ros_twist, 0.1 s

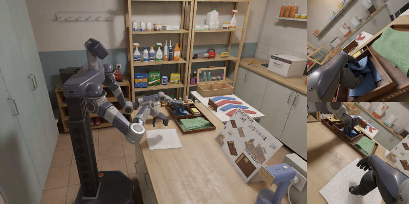R 475 14 94, -6 13 -99, 91 41 0, 68, tips 15 5 124, 21 88 125, 4 88 125, -13 89 121, -28 91 109. L 681 288 51, 32 7 -95, -92 -20 -33, 26, tips 16 -32 122, 22 -72 125, 4 -74 124, -13 -71 122, -28 -73 109. Base. Camera 376 -1276 927, 4 89 -45, 100 -4 1

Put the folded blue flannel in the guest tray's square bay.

right_twist: {linear: {x: 0.000, y: 0.000, z: 0.000}, angular: {x: 0.00, y: 0.00, z: 0.00}}
right_gripper: {position: 0.068}
right_thumb: {thumb_x: 0.000, thumb_y: 0.000, thumb_z: 0.000}
right_index: {index_x: 0.000, index_y: 0.000, index_z: 0.000}
right_middle: {middle_x: 0.000, middle_y: 0.000, middle_z: 0.000}
right_ring: {ring_x: 0.000, ring_y: 0.000, ring_z: 0.000}
right_little: {little_x: 0.000, little_y: 0.000, little_z: 0.000}
left_twist: {linear: {x: 0.000, y: 0.000, z: 0.000}, angular: {x: 0.00, y: 0.00, z: 0.00}}
left_gripper: {position: 0.000}
left_thumb: {thumb_x: -0.002, thumb_y: 0.034, thumb_z: 0.023}
left_index: {index_x: 0.000, index_y: 0.000, index_z: 0.000}
left_middle: {middle_x: 0.000, middle_y: 0.000, middle_z: 0.000}
left_ring: {ring_x: 0.000, ring_y: 0.018, ring_z: 0.000}
left_little: {little_x: 0.000, little_y: 0.017, little_z: 0.000}
cmd_vel: {linear: {x: 0.000, y: 0.000}, angular: {z: 0.00}}
